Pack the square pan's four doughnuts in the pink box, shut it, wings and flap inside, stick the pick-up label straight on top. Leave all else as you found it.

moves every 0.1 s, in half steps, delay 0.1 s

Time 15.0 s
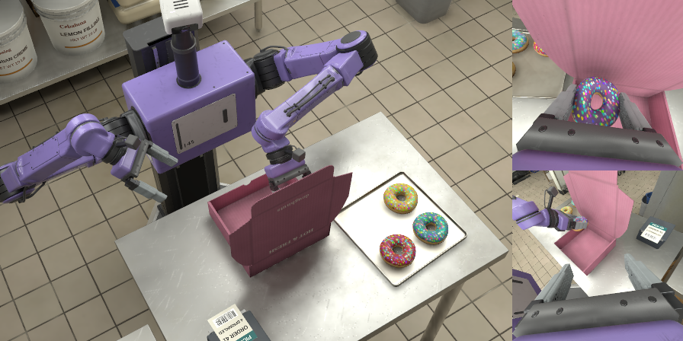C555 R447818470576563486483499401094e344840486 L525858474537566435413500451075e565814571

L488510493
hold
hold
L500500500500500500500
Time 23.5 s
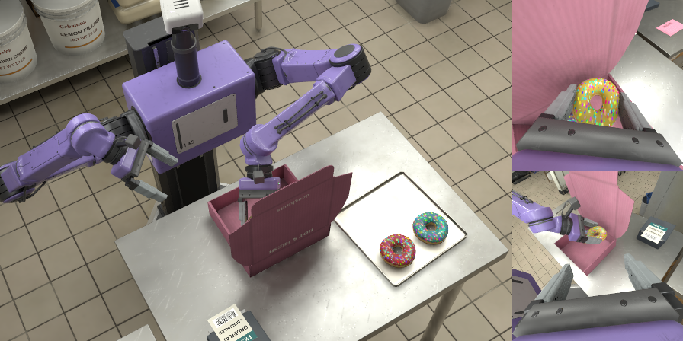C555 R447818471576563486483499401094e344840486 L500858459501564423402516512075e560814559

L498560500
L498582502e511538481
L500580500500502500500
L500574502
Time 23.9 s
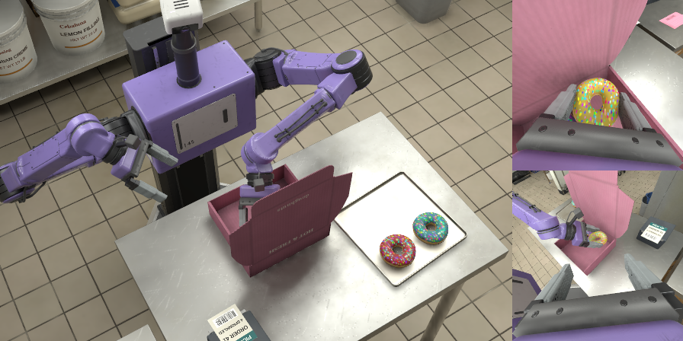C555 R447818470576563486483499401094e344840486 L500868459500564423402515513075e561818557

L500560500
L500538502
L500516500500500500519
hold
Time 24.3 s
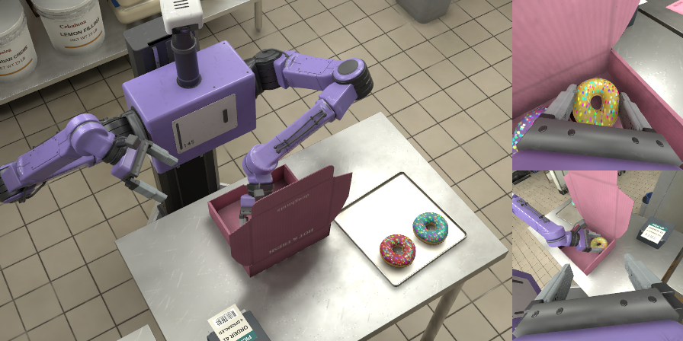C555 R447818470576563486483499401094e344840486 L500878459500564423402516514075e562823554

hold
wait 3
L500466500
L500430502
L506394504500498500500
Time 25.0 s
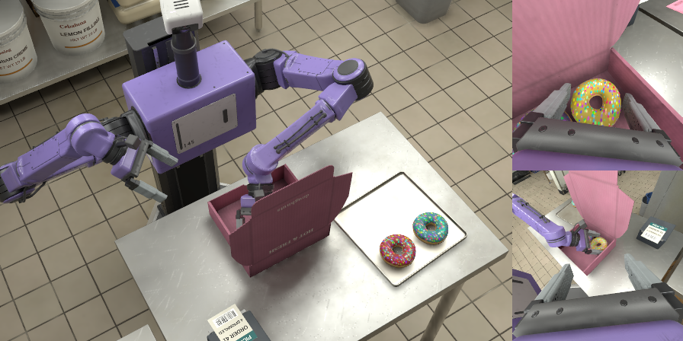C555 R447818470576563486483499401094e344840486 L500877459500564423402516514094e562823555

L515384513500496500500
L544404529500490502500
L577436550500484506500
L601472568500478506500
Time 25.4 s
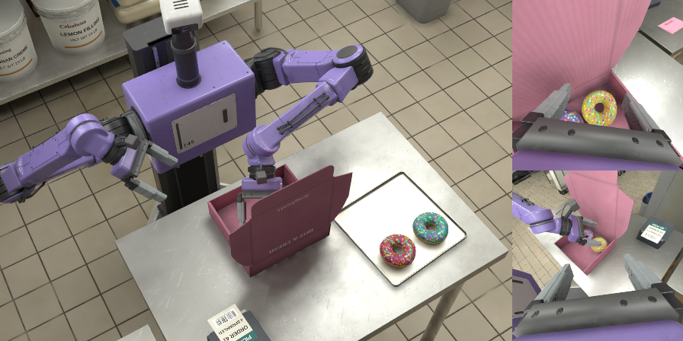C555 R447818470576563486483499401094e344840486 L503858461501564423402515511094e562816562

L613492574499474508500
L615504577500474506500
L615506575502474506500
L615508575502474506500
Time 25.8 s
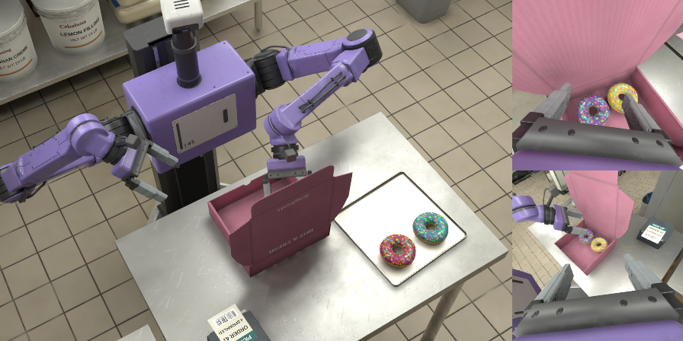C555 R447818471576563486483499401094e344840486 L521855474509564424401511497094e570819580

L617508577501472508500
L617508577501472508500
L617508573502472506500
L622508555502472506500
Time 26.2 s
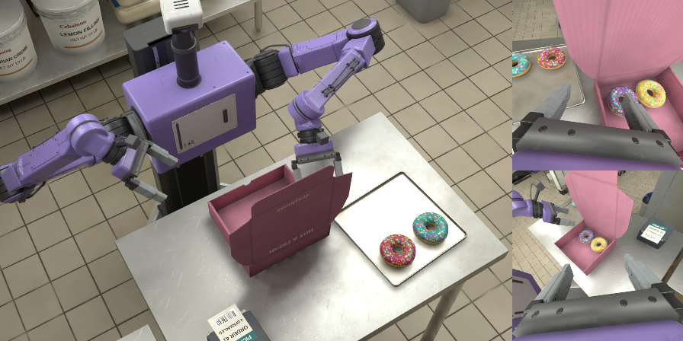C555 R447818471576563486483499401094e344840486 L542855487518565426402506481094e575828600

L626508531502474506500
L621508487502476506500
L608512446502480504500
L591510408500484502500
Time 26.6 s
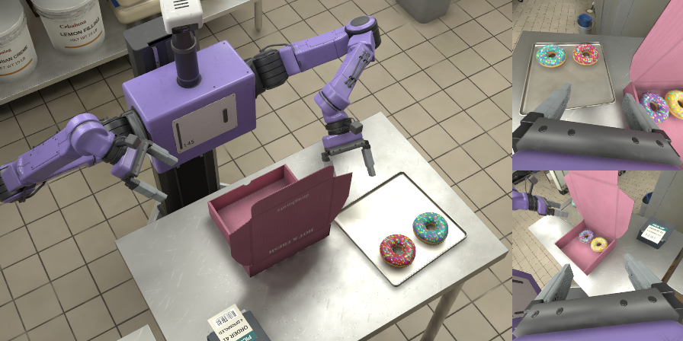C555 R447818471576563486483499401094e344840486 L564856494527566430406502466094e576836610

L578510391500488502500
L569508383500490502500
L563510382e496478391
L557516380498496500500
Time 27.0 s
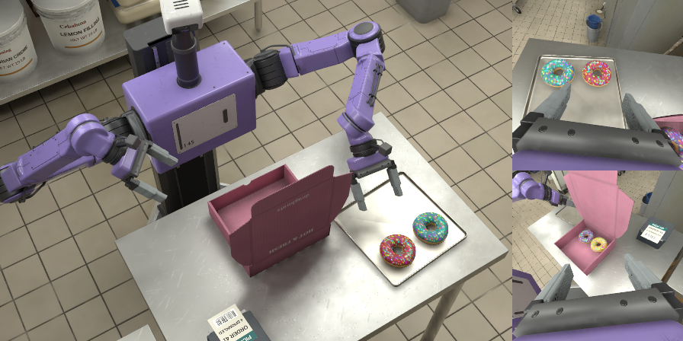C555 R447818470576563486483499401094e344840486 L579858477531567433409500458094e576830596

L549528385
L534546414498498498500
L518560449
L505550480
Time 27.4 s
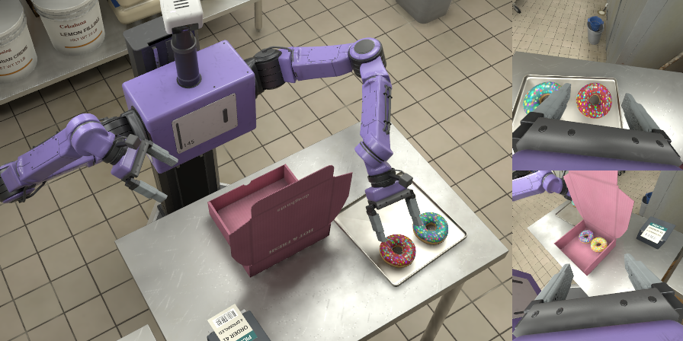C555 R447818470576563486483499401094e344840486 L588862457532567433410500457094e574829578

hold
hold
hold
hold
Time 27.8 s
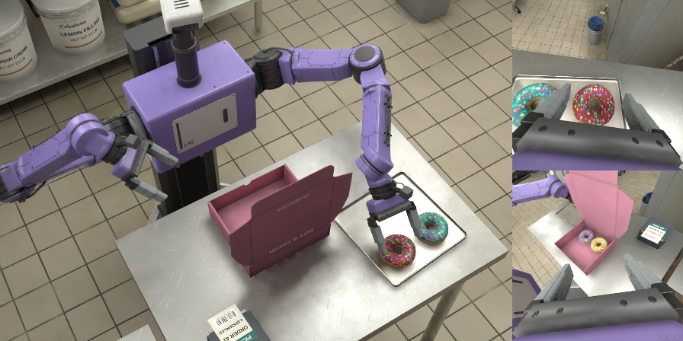C555 R447818471576563486483499401094e344840486 L589869455533567433410500456094e574831575

L502524498
L504548496
L504566496
L502560496500500502500
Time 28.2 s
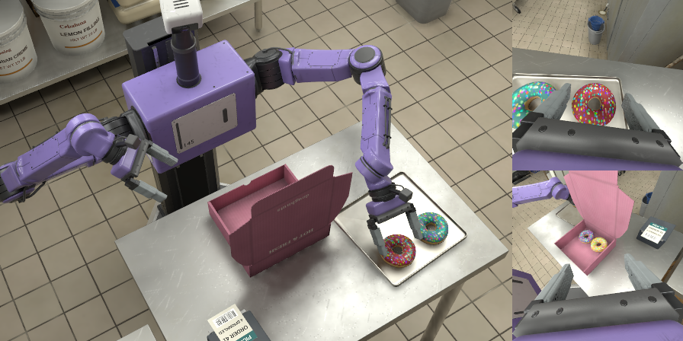C555 R447818471576563486483499401094e344840486 L589872454533567433410500456094e575832575

L500540498
L500518500
hold
L500500502
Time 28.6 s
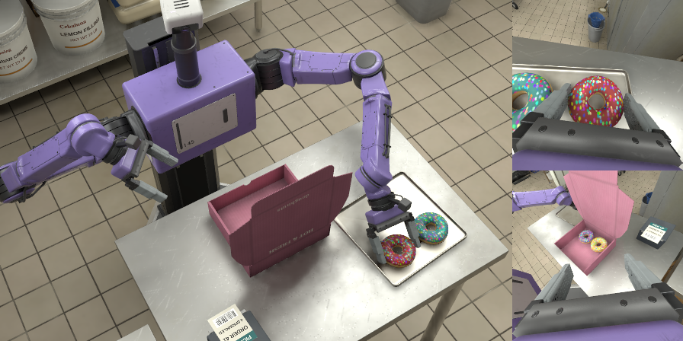C555 R447818470576563486483499401094e344840486 L589881454532567433410500456094e575835574

L500500502500500500481
hold
hold
hold
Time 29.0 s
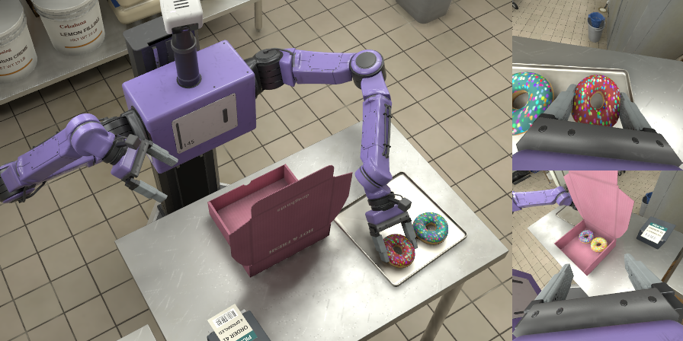C555 R447818471576563486483499401094e344840486 L589881454532567433410500456075e575835574

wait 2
L500468500
L498434504
L490404521
L479402547
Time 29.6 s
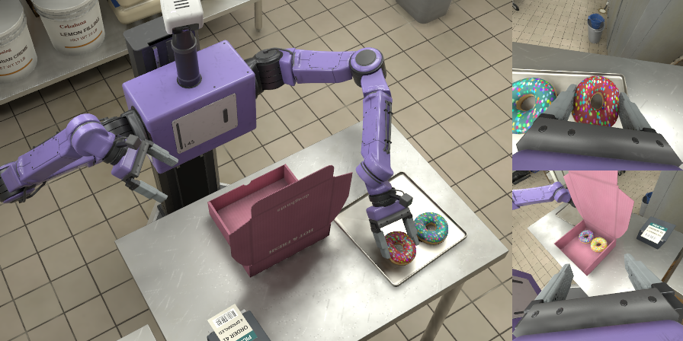C555 R447818470576563486483499401094e344840486 L589874454532567433410500456075e575833575

L466418576
L457442597
L448466610504500500500
L442478614506500502500
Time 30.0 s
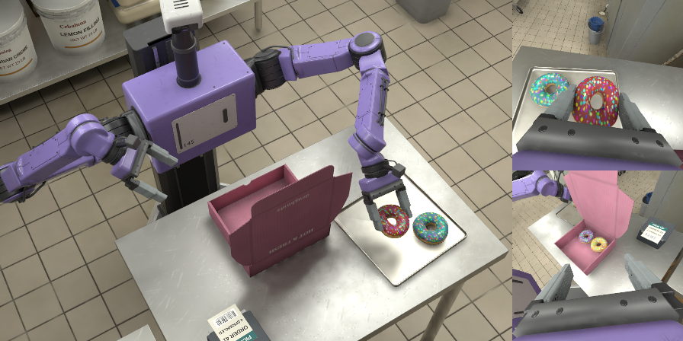C555 R447818470576563486483499401094e344840486 L583860468532567433410500456075e576828586

L438488614
L432492611508498505500
L422496603510498505500
L409496590514498507500
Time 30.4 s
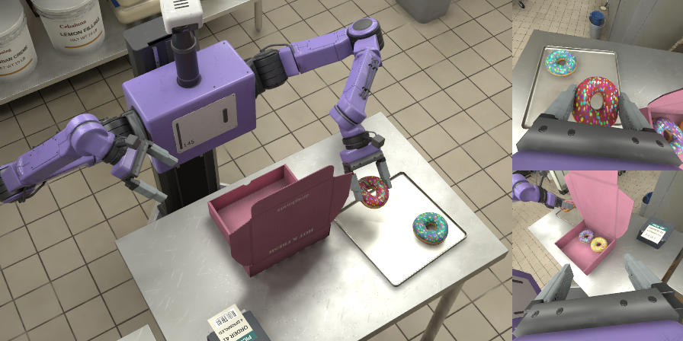C555 R447818471576563486483499401094e344840486 L572857488532569435410500456075e576831602

L393496564515498509500
L379496539519496509500e492458467
L373496513521496512500
L370498494523496512500
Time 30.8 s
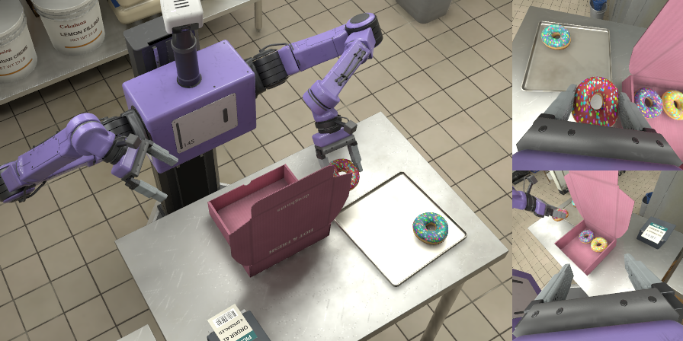C555 R447818471576563486483499401094e344840486 L553856499529576442411500454075e575829605

L369498484525496512500
L369498480525496512500
L367498478523496512500
L373498479521496514500
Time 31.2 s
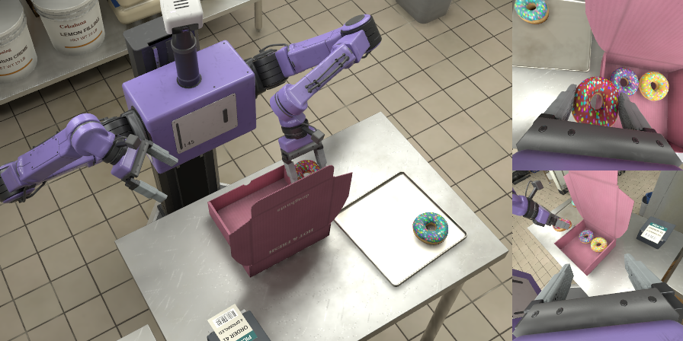C555 R447818470576563486483499401094e344840486 L529856496525586455412501452075e570815588

L393510484517496511500
L421520488513498509500
L454518493
L480510497504500502500
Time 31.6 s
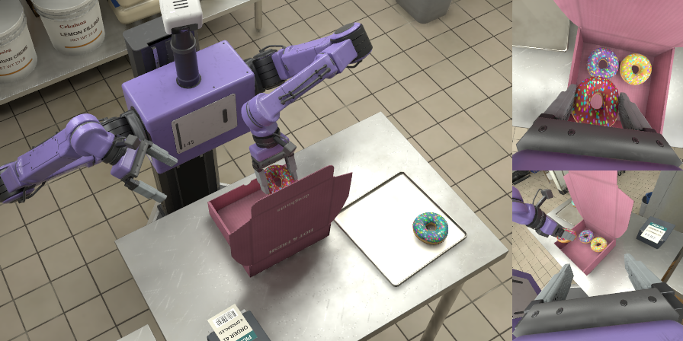C555 R447818470576563486483499401094e344840486 L511858493521591465414501450075e561807572

L496502500
hold
hold
L500522500498500502500
L500546498
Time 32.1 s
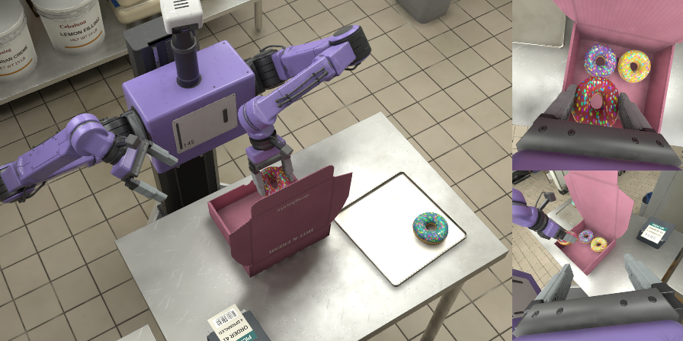C555 R447818471576563486483499401094e344840486 L510858493521592466414501450075e560807569

L502570498
L502578500
L500572500
L498562502
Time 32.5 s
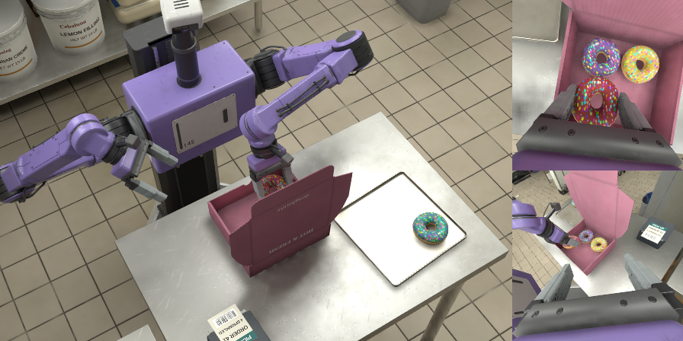C555 R447818470576563486483499401094e344840486 L510869493520592465414500450075e562811567

L498552502
L500544500
L500528500
L500512500500500500519
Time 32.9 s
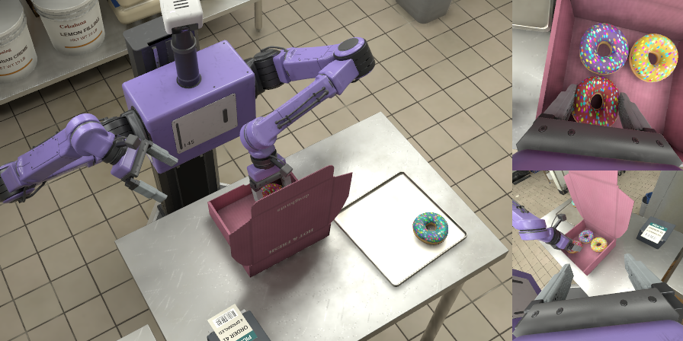C555 R447818471576563486483499401094e344840486 L510879493520592465414500450075e563814565

L500502500
hold
hold
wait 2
L500468500
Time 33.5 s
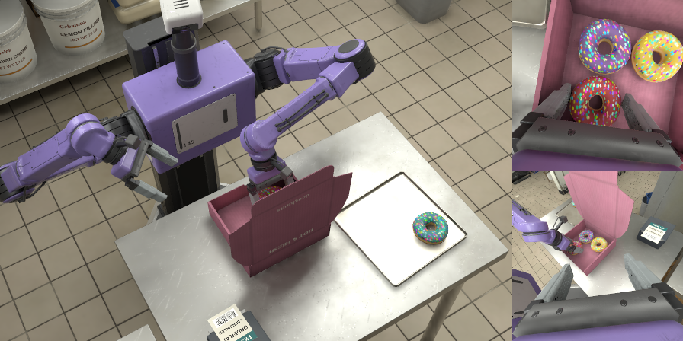C555 R447818470576563486483499401094e344840486 L510881493520592465414500450094e563815564

L502434500
L506398500
L516388503498500500500
L548402506494498498500
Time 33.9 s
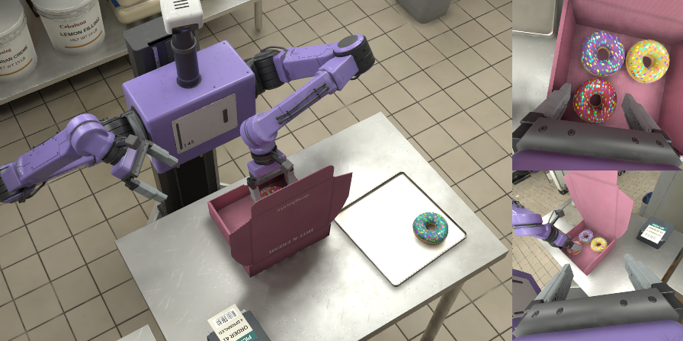C555 R447818470576563486483499401094e344840486 L511871493520592465414500449094e562812567

L586432506490498493500
L616466508487496491500
L630488509485496489500
L632500510485494489500
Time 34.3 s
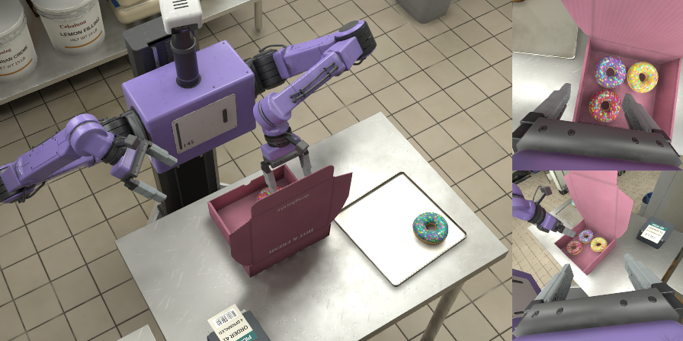C555 R447818470576563486483499401094e344840486 L523857494523589461414499449094e565811579

L632504506485494489500
L631504498487494489500
L631506488487496489500
L632506478487496489500
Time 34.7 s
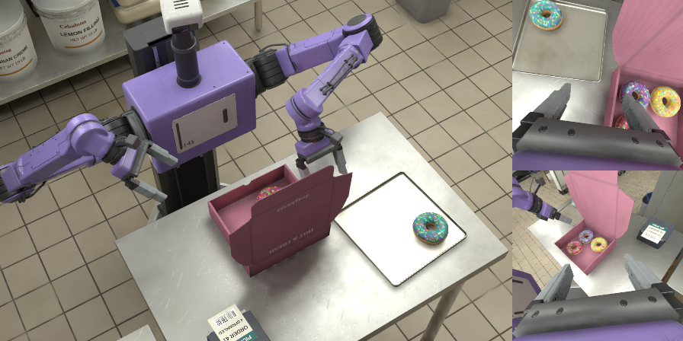C555 R447818471576563486483499401094e344840486 L546857495529583453416500446094e572819593

L629508467487496491500
L625508457489496491500
L624508451489496491500
L622510447489496491500
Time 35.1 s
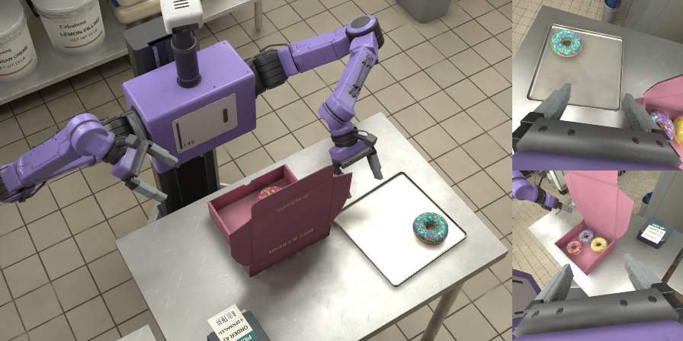C555 R447818471576563486483499401094e344840486 L570858490535578448417500444094e575825598

L622510447489496491500
L622510447488496493500
L622510447488496493500
L620514447488496493500
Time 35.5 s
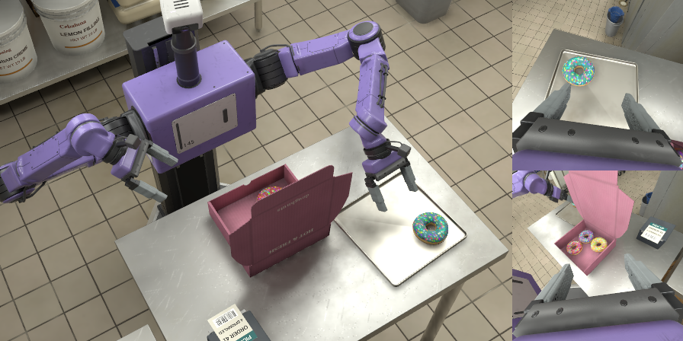C555 R447818471576563486483499401094e344840486 L592860481539573444418500442094e576828595

L612522450491496491500
L581540464492498493500
L546556479
L515546491
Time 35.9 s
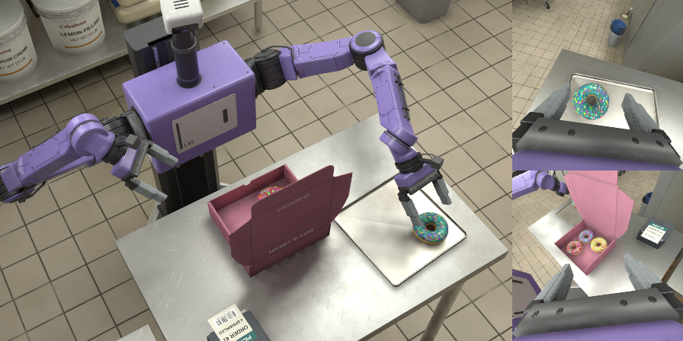C555 R447818470576563486483499401094e344840486 L611863472543568441420500441094e576830588

hold
hold
L498502500
hold
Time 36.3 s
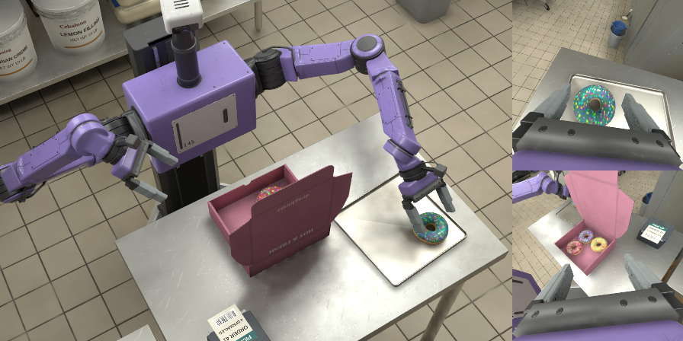C555 R447818471576563486483499401094e344840486 L613869471544567440419500441094e577833587

hold
hold
L500524498
L502546496e504520496
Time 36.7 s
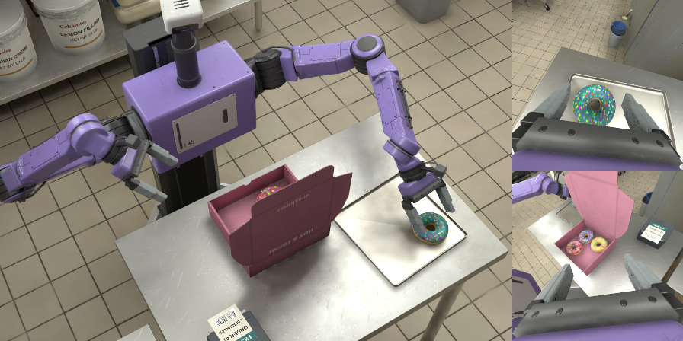C555 R447818471576563486483499401094e344840486 L613869471544567440419500441094e577833587

L502562496500500498500e506526496
L502558498
L500538500
hold
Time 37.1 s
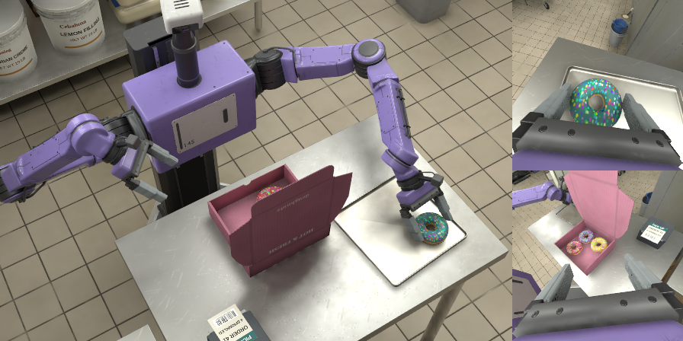C555 R447818470576563486483499401094e344840486 L614880471544567440419500441094e578836586

hold
hold
L500500500500500500481
hold
hold
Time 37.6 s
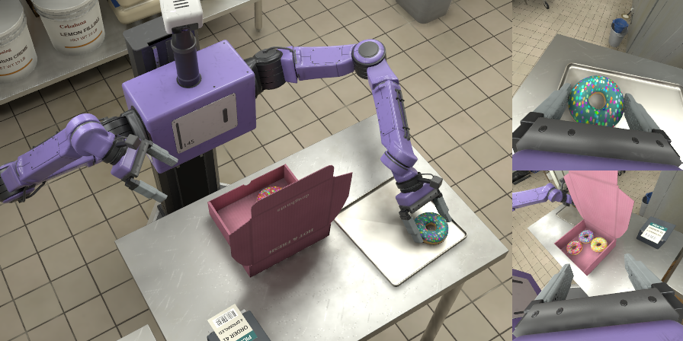C555 R447818471576563486483499401094e343840486 L614881471544567440419500441083e578837586

hold
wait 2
L500466500
L496434502
L473410510502504502500
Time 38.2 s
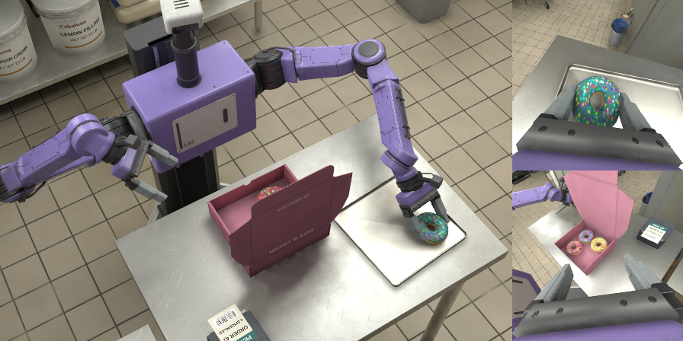C555 R447818470576563486483499401094e343840486 L614878471544567440419500441075e578837587

L442416524506508502500
L411436538510512503500
L392462546512514503500
L382478550514516505500
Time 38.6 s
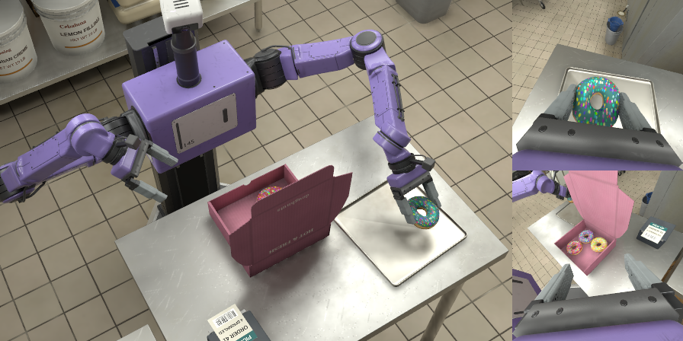C555 R447818471576563486483499401094e343840486 L603864475541569441417502445075e577832591

L380484551514518505500
L380484551514518505500
L378484551514518505500
L376484551516518505500
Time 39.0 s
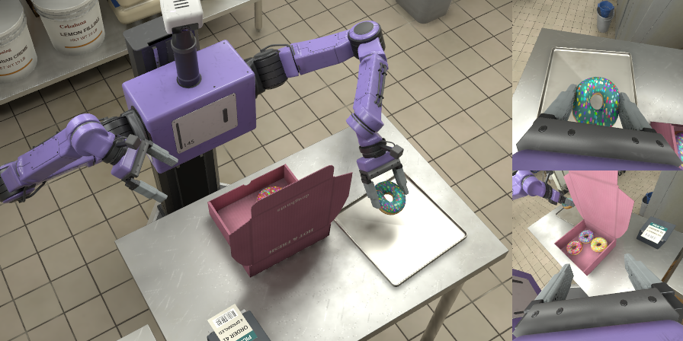C555 R447818470576563486483499401094e344840486 L582861484533575442411503454075e576830598

L374486547516518505500
L373488539516520505500
L370488527518522507500
L367490512520524507500
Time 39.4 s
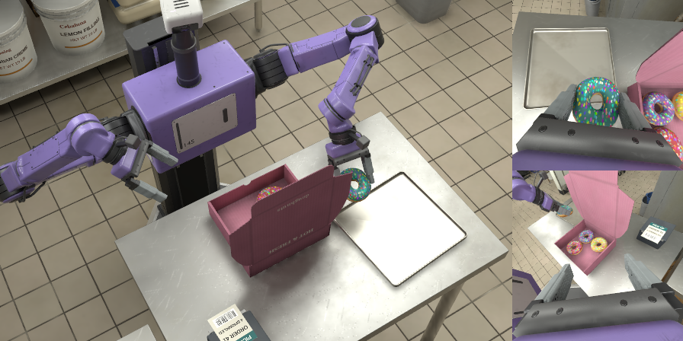C555 R447818471576563486483499401094e344840486 L559858492524580446406505465075e575826600

L366492498522526508500
L367496484522528508500
L368496474522528508500
L368498470522528508500e465462401
